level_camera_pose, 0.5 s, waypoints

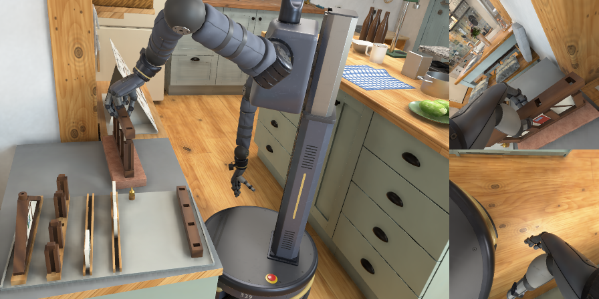R 235 1125 1623, 60 74 -31, -61 67 44, 96, tips 15 -12 123, 21 106 124, 4 106 125, -13 107 122, -28 104 102. L -266 527 1134, 0 100 0, 93 0 37, 22, tips 14 -28 124, 23 -65 125, 6 -65 125, -10 -42 56, -22 -42 51. Base. Camera 1413, 6 48 88, 99 -12 0
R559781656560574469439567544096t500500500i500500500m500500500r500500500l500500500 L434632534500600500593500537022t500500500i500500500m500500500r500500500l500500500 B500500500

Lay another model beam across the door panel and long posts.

R559781656559574469439566544096 L434633533500600500593500537008t502472490i498514495m500514494
